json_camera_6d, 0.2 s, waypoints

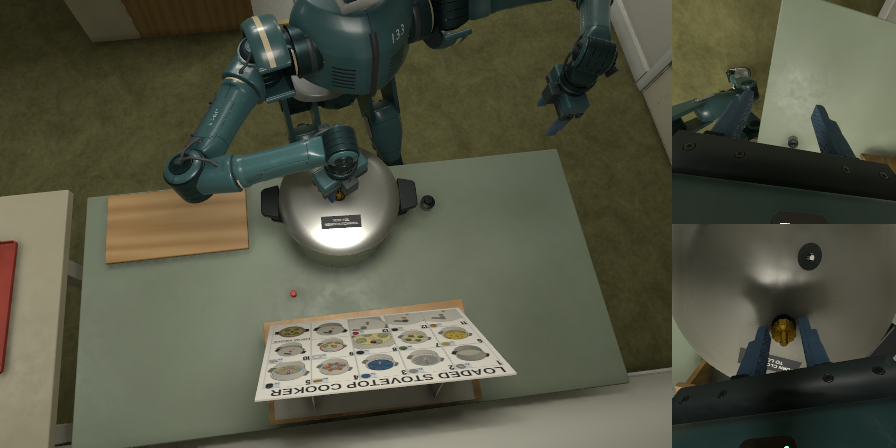R 8 -73 1057, -1 34 94, 81 -54 20, 35. L 494 -251 1093, -1 34 94, 12 93 -34, 70. Base. Camera 1962, 1 -34 -94
{"right": {"position": [0.008, -0.073, 1.057], "rotation": [-0.581, -0.767, 0.273, 0.814, -0.545, 0.202], "gripper": 0.035}, "left": {"position": [0.494, -0.251, 1.093], "rotation": [0.993, -0.110, 0.045, 0.119, 0.934, -0.337], "gripper": 0.070}, "base": [0.000, 0.000, 0.000]}

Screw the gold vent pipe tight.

{"right": {"position": [0.008, -0.073, 1.057], "rotation": [-0.799, -0.569, 0.194, 0.601, -0.748, 0.280], "gripper": 0.035}, "left": {"position": [0.494, -0.251, 1.093], "rotation": [0.993, -0.109, 0.044, 0.118, 0.934, -0.337], "gripper": 0.070}, "base": [0.000, 0.000, 0.000]}
